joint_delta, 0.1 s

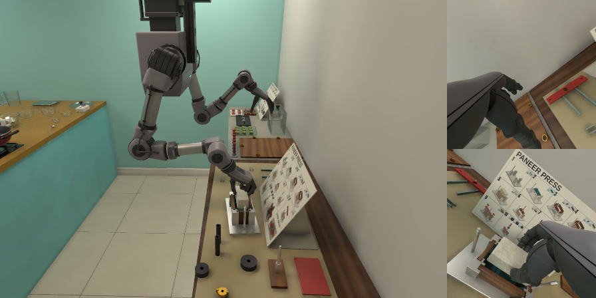R joints -25 4 122 9 -60 -6, 337 -263 138, -1 4 -100, 99 12 0, 42, tips 15 19 124, 23 76 125, 5 75 125, -12 43 56, -28 40 51. L joints 7 3 131 3 -101 2, 449 280 335, 0 0 -100, -100 0 0, 96, tips 15 12 123, 26 -105 124, 5 -106 125, -16 -106 122, -40 -102 103. Torso joints 683. Base. Camera 307 -1250 788, -5 91 -41, 100 5 0

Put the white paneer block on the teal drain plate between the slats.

R507496489495500497485t501514498i499493499m500494499r500500500l500500500 L500499500499500500500t500500500
